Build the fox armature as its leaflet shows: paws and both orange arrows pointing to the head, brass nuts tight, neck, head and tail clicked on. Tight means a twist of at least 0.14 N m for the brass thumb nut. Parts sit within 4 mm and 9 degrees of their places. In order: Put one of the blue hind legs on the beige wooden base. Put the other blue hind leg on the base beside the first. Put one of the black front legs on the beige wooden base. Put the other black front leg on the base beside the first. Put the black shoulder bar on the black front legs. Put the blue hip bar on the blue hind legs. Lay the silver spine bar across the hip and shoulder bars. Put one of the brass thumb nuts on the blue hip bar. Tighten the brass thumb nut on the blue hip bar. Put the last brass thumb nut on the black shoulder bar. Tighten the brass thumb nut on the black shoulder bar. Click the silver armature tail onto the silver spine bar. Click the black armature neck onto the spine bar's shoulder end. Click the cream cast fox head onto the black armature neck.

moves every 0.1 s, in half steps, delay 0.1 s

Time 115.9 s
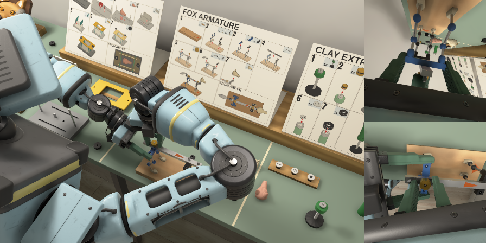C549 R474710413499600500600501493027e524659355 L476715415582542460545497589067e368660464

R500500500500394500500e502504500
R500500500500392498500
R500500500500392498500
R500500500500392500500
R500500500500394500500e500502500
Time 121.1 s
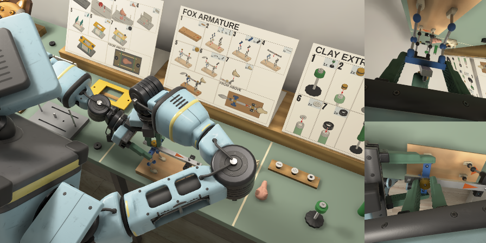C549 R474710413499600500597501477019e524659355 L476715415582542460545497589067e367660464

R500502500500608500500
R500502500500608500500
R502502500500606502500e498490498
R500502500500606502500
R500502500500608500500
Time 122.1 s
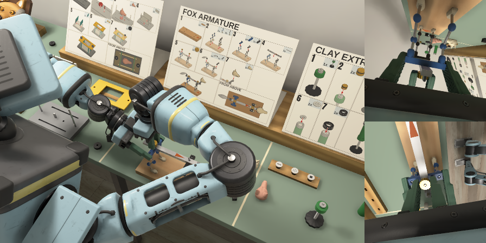C549 R474710413499600501454500411019e524655354 L476715415582542460545497589067e368660464

R500502500
R500502500500500500510
R500502500500498500508
R500500500500498500500
hold
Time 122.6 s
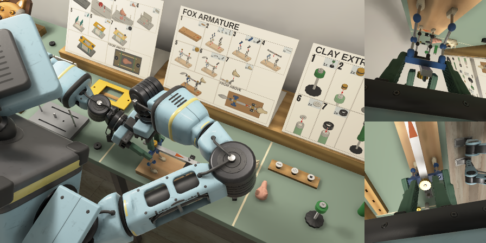C549 R474710413499600501453500412027e524655354 L476715415582542460545497589067e368660464

R500500500500494500500
R500500500500458500500
R500498500500420500500e500504502
R500498500500404500500
R500500502500400500500
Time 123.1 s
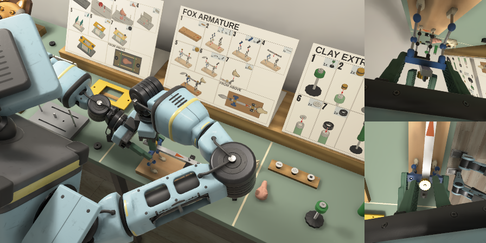C549 R474710413499600500492500400027e524655354 L476715415582542460545497589067e368660464

R500502500500400500500e500506502
R500500500500400500500
R500498500502400500500
R500500500502402500500e500504500
R500500500500402498500
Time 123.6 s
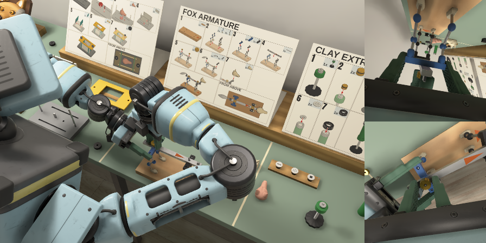C549 R474710413499600501577501437027e524658354 L476715415582542460545497589067e368660465

R500500500500400498500
R500502500500400500500
R500500500500402500500e502506500
R500500500500402500500
R500498500500400500500
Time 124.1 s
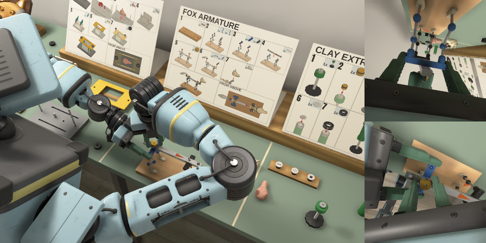C549 R474710413499600501597500526027e525660355 L476715415582542460545497589067e368660464

R500500500500400500500e500500500
R500502500500402500500
R500500500500400500500
R500500500500408500500
R502500500500444500500
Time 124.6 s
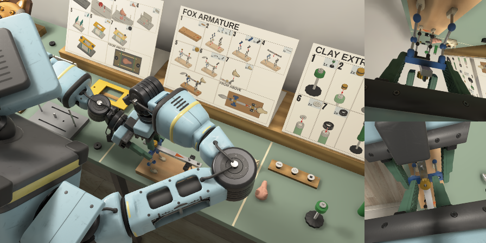C549 R474710413499600500535500594027e525661355 L476715415582542460545497589067e368660464

R500500500500480500500
R500500500
hold
R500500500500500500486
hold
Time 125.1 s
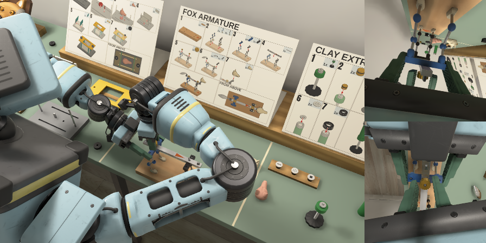C549 R474710413499600500519500598027e525662355 L476715415582542460545497589067e368660464

hold
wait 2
R500500500500502500493
R500500500500502500504
R500500500500500500500
hold
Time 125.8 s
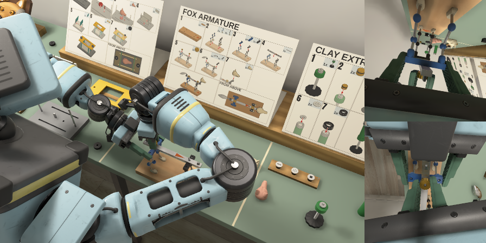C549 R474710413499600500519500598019e525662355 L476715415582542460545497589067e367660464

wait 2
R500500500500542500500
R500502500500584500500e500490498
R500502500500598500500
R500502500500600500500
R500502500500600500500
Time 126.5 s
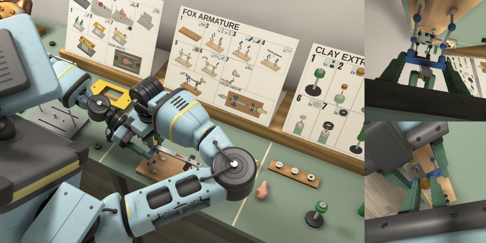C549 R474710413499600501572500570019e525661355 L476715415582542460545497589067e368660465

R500502500500598500500e500490500
R500502500500598500500
R500502500500600500500
R500502500500600500500e498492500
R500502500500600500500
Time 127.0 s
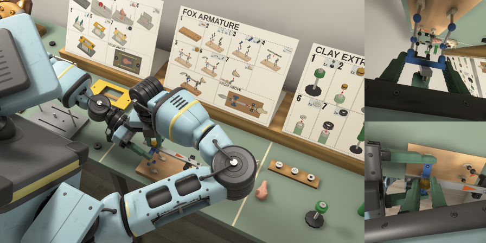C549 R474710413499600501598501482019e525659355 L476715415582542460545497589067e368660464

R500502500500598500500
R500502500500598500500e498488500
R500502500500600502500
R500502500500600502500
R500502500500600500500
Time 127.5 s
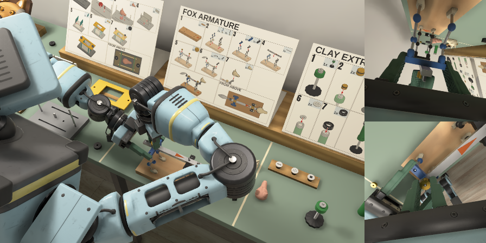C549 R474710413499600500543501410019e524656354 L476715415581542460545497589067e368660464

R500502500500600500500e498492500
R500502500500600500500
R500500500500594500500
R500500500500558500500
hold
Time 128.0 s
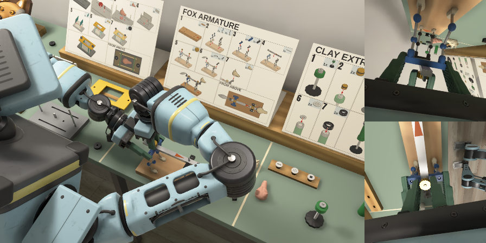C549 R474710413499600501457500410019e524655354 L476715415581542460546497589067e367660465

R500500500500504500500
hold
R500500500500502500510 L500500502500498500517
R500500500500502500508
L500500500
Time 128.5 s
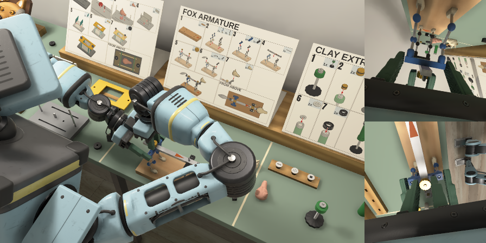C549 R474710413499600501454500411028e524655354 L476715415582542460545497589081e367661465

hold
hold
hold
R500486500 L482492509
R500474500 L465482518
R500468500e496480497 L449476526
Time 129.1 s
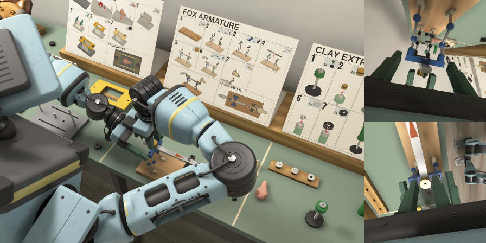C549 R474708413499600501453500412027e524655354 L474714416582542461545497589084e366660465

R500470500 L442472531502502498500
R500478500 L442462543510508491500
R500488502 L443456553519516483500
R500494502 L437456563528520480500
R500498500 L432460566534522479500e401512508
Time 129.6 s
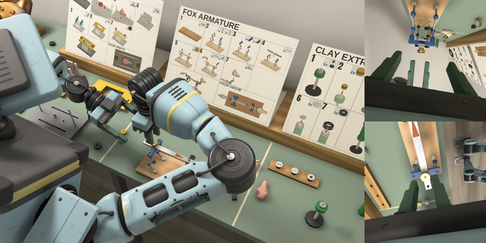C549 R474702413499600501453500412027e523651354 L458704428582539458551484585084e346655470

L426470565540524480500e405510501
L421486562543524485500e412500494
L418496555550526492500e417490488
L417506551555528497500e428482484
L422516544557530501500e446476483
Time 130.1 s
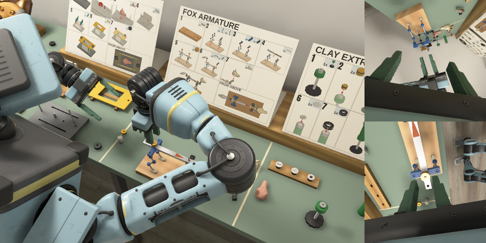C549 R474702413499600501453500412027e523651353 L435698445577547457564447555084e320655469

L429526537556530505500e460472483
L440528533555532509500e480462485
L449528528555532513500e494460487
L461528526554532517500e506462491
L469524525554532519500e515468494
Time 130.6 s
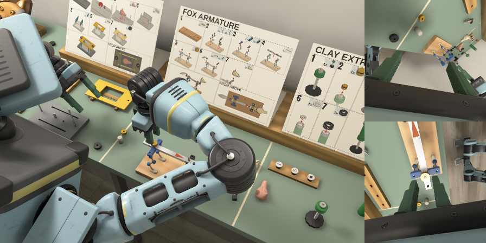C549 R474702413499600501453500412027e523651354 L417705454560573468578437502084e310647465

L480518523554534519500e523472498
L488512522554534517500e528478501
L498506522552532517500e536480502
L507500521552532519500e544476501
L515490521552530517500e549474500
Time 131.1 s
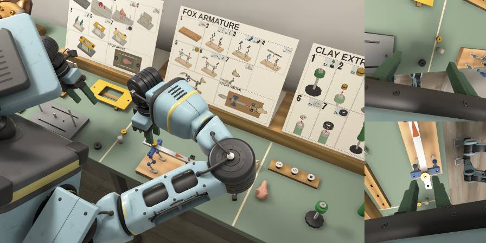C549 R474702413499600501453500412027e523651354 L413708461538592495579465450084e317640464

L521482518552528515500e551470496
L524478514545524511500e545480497
L522478512535518508500e535488498
L515484507522510504500
L508492503512504502500
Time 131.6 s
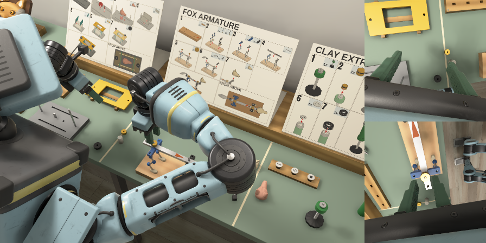C549 R474702413499600501453500412027e523651354 L419703465529592526567500426084e329635463

hold
L500500500
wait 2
B500499499
B501495496
B502490491
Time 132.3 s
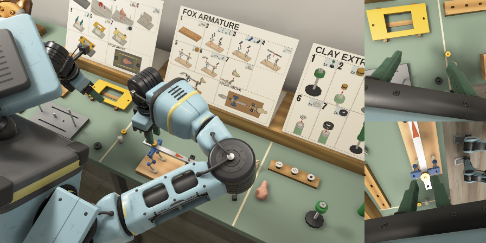C549 R474702413499600501453500412027e524651353 L420702465529591529567503426084e331633463

B503486486
B504482481
B504477477
B505473474
B505470471
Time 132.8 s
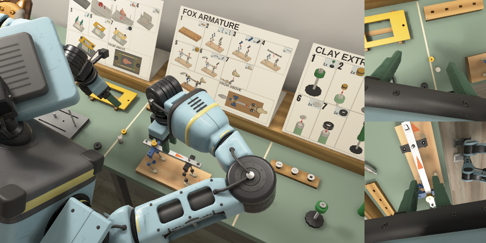C549 R488702403500600501447500415027e532651342 L438702459531591527561502421084e347633463

B506468468
B506466466
B506465465
B506464464
B507463463
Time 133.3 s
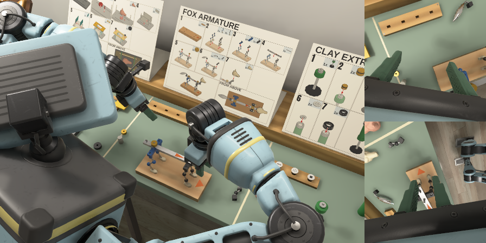C549 R513702382499600501437500423027e548651317 L470702444534591523551503414084e379633460

B507464464
B506465466
B506467467
B506470469
B505472472
